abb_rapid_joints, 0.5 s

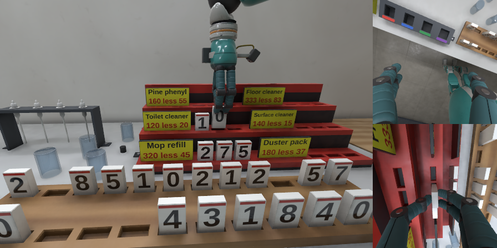R joints 103 62 -90 80 -74 83 55, 543 -256 130, -4 0 -100, -96 29 3, 7, tips 0 -12 145, 12 12 146, -12 12 147. L joints 135 96 -100 115 -61 96 -45, 361 320 295, 0 0 -100, 0 -100 0, 126, tips 0 75 145, 12 -74 147, -12 -74 147. Torso joints 471. Base. Head -21 18. Camera 195 -34 216, 89 -34 -31, -36 -93 0
T_ROB_R: MoveAbsJ [103.4,62.0,-90.5,80.3,-73.8,82.7,54.6], vmax, fine, tool0;
T_ROB_R: g_MoveTo 7.0;
T_ROB_R: Set_thumb [0.0,-12.4,145.1];
T_ROB_R: Set_index [11.5,11.9,146.4];
T_ROB_R: Set_middle [-11.5,11.5,146.6];
T_ROB_L: MoveAbsJ [135.0,95.5,-99.8,115.5,-61.1,96.4,-44.8], vmax, fine, tool0;
T_ROB_L: g_MoveTo 126.1;
T_ROB_L: Set_thumb [0.0,75.1,145.4];
T_ROB_L: Set_index [11.5,-74.1,146.5];
T_ROB_L: Set_middle [-11.5,-74.1,146.5];
Set_torso [470.9];
Set_base [0.0,0.0,0.0];
Set_head [-21.0,18.0];

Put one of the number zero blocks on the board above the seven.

T_ROB_R: MoveAbsJ [102.0,61.6,-90.8,80.4,-74.6,81.1,54.8], vmax, fine, tool0;
T_ROB_R: g_MoveTo 0.0;
T_ROB_R: Set_thumb [0.0,-0.6,139.9];
T_ROB_R: Set_index [11.5,2.8,143.0];
T_ROB_R: Set_middle [-11.5,2.0,143.0];
Set_base [-0.2,0.0,0.0];
